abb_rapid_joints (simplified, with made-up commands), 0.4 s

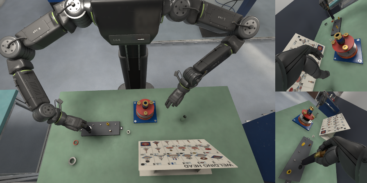R joints 64 66 -93 92 116 -44 -71, 459 -282 199, 0 0 -100, 24 97 -1, 14, tips 13 25 105, 21 52 105, 6 52 106, -8 36 47, -18 35 43. L joints 35 79 -77 131 38 -31 24, 344 217 202, 0 0 -100, -71 71 0, 46, tips 13 -10 105, 20 -69 106, 6 -69 106, -9 -34 55, -18 -33 50. Torso joints 857. Base. Camera 651 36 936, -46 -1 -89, 2 100 -2
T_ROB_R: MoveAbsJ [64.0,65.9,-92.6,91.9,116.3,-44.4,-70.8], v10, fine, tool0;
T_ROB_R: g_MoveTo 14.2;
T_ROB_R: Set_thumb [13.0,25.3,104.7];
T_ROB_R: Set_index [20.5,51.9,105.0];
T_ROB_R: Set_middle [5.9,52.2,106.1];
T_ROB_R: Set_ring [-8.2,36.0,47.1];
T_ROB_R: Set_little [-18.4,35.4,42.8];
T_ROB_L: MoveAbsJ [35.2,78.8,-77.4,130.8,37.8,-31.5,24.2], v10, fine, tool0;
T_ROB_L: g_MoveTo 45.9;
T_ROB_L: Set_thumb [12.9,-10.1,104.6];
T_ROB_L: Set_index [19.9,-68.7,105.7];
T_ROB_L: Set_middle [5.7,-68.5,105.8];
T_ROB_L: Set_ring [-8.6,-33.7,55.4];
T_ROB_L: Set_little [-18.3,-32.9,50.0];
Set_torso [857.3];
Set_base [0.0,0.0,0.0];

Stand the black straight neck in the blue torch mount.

T_ROB_R: MoveAbsJ [72.9,63.8,-98.4,114.5,94.0,-39.1,-35.2], v300, fine, tool0;
T_ROB_R: g_MoveTo 0.3;
T_ROB_R: Set_thumb [14.0,45.4,97.6];
T_ROB_R: Set_index [18.9,44.4,102.2];
T_ROB_R: Set_middle [4.6,41.3,101.7];
T_ROB_R: Set_ring [-8.2,36.0,46.9];
T_ROB_R: Set_little [-18.2,35.5,42.9];
T_ROB_L: Set_thumb [12.9,-10.2,104.6];
T_ROB_L: Set_index [19.9,-68.9,105.7];
T_ROB_L: Set_middle [5.9,-67.9,105.8];
T_ROB_L: Set_ring [-8.6,-33.7,55.6];
T_ROB_L: Set_little [-18.0,-32.9,49.3];
